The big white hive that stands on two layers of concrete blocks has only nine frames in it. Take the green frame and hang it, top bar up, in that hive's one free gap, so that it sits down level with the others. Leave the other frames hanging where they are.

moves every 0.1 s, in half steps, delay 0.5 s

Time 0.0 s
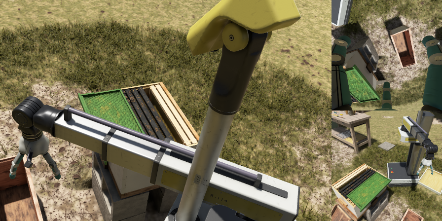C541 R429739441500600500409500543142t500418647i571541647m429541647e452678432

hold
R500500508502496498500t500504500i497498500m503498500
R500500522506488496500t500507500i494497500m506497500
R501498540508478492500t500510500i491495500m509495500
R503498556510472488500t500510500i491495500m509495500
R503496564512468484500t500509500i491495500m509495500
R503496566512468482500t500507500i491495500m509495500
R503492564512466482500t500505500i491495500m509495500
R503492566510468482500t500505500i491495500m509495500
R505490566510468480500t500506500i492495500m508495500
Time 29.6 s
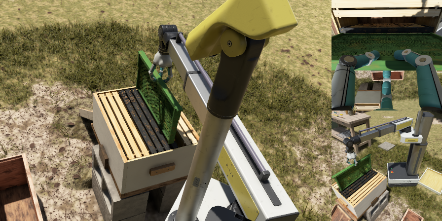C541 R533742589500600500489500401035t500475646i521512646m477513646e540680564

R512498504
R520498506500498500500i493499498
R530500511
R536498513500498502500
R538498515
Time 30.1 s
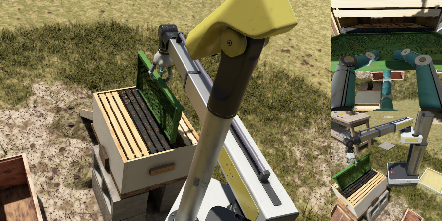C541 R534742589500600500489500401034t500476646i521511645m477514647e540680564

R538500515498498502500
R532498513
R526498509i494498498
R516498504
R508500502
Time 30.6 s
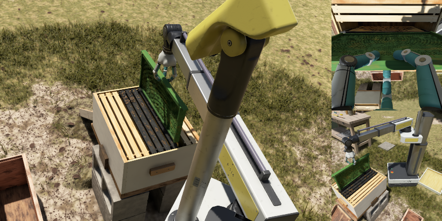C541 R540742591499600500490500401034t500476646i521511645m477514647e547680567

hold
hold
R500498500500500502500
hold
hold
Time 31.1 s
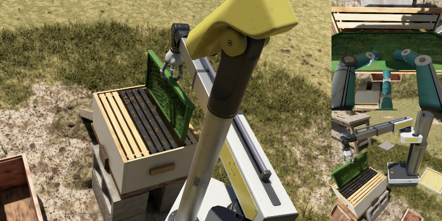C541 R547742594498600499491499400034t500476646i521511645m477514647e552680570

hold
R502498500500502500500
hold
R500498500500504502500
R500498500
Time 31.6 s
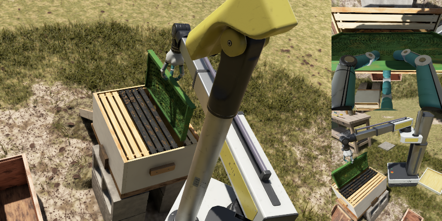C541 R547742594498600499491499400034t500476646i521511646m477514647e553680570

hold
hold
hold
R500502500m508494496
R500510500e502514502
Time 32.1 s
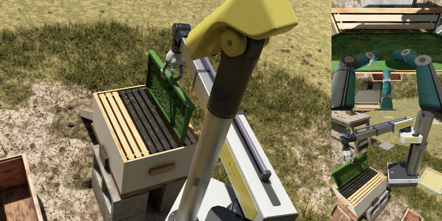C541 R547742594497600499489499401034t500476646i521511645m477514647e553680570

R500522498e502526500
R500536498m509494496e502536500
R500548500i494499498e500544500
R500558500e500548502
R500558500e500546502
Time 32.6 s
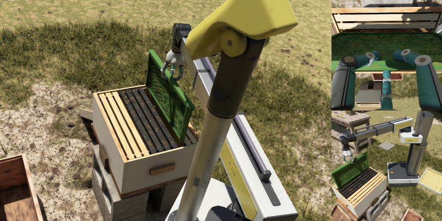C541 R547742594497600499489499401034t500476646i521511645m477513647e553681570

R500554498e502546500
R500556500i494497498m509495496e502546502
R500554500e502546502
R502556500e502546502
R502558498e502546500
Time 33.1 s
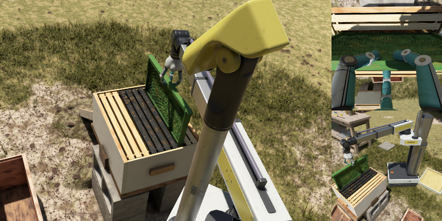C541 R547753594497600499489499401034t500476646i521511645m477513647e553692570

R500554498i494498498e500546500
R500556500m508495497e500546502
R500556500e500546502
R500556500e500546502
R500554498i493499498m508494497e500546500
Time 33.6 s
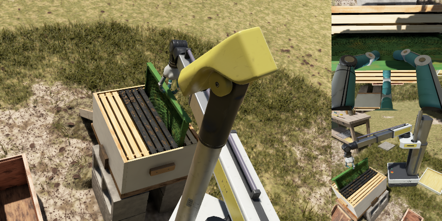C541 R547765594497600499489499401034t500476646i521511646m477514647e553705570

R500546500e502546502
R500532500e502536502
R500514500e502518502
Ri495497497m509495496e502504500
Ri495497498
